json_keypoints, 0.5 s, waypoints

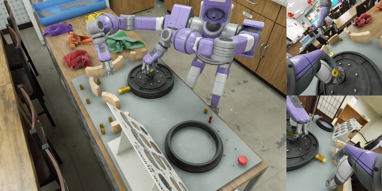R 481 -452 144, 0 0 -100, 71 71 0, 68, tips 15 5 124, 24 88 126, 6 88 125, -10 40 66. L 368 -257 106, -1 0 -100, -74 67 1, 21, tips 14 -27 125, 24 -63 126, 6 -65 126, -10 -40 66. Base. Camera 1280 175 967, -61 -32 -73, -43 90 -4
{"right": {"points": [481.2, -452.0, 263.9, 449.9, -483.1, 144.0, 512.0, -421.1, 143.8], "thumb": [14.9, 5.2, 124.2], "index": [23.5, 88.1, 125.7], "middle": [6.4, 88.0, 124.8], "ring": [-10.3, 40.3, 65.5]}, "left": {"points": [369.5, -257.0, 226.4, 353.1, -242.8, 106.5, 383.9, -270.5, 106.2], "thumb": [14.0, -27.5, 124.9], "index": [24.3, -63.2, 126.1], "middle": [6.2, -64.6, 125.9], "ring": [-10.2, -40.2, 66.0]}, "base": [0.0, 0.0, 0.000]}

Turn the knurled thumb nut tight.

{"right": {"points": [482.4, -451.8, 263.6, 450.4, -482.9, 143.9, 512.2, -420.3, 143.4], "thumb": [15.0, 5.9, 124.2], "index": [24.5, 87.7, 125.6], "middle": [6.3, 87.6, 124.8], "ring": [-10.4, 40.6, 64.9]}, "left": {"points": [369.8, -257.8, 226.1, 359.8, -248.5, 106.2, 377.3, -265.4, 105.9], "thumb": [17.7, -52.0, 115.5], "index": [21.9, -53.1, 120.8], "middle": [5.4, -55.6, 120.4], "ring": [-10.2, -40.3, 60.5]}, "base": [0.0, 0.1, 0.000]}
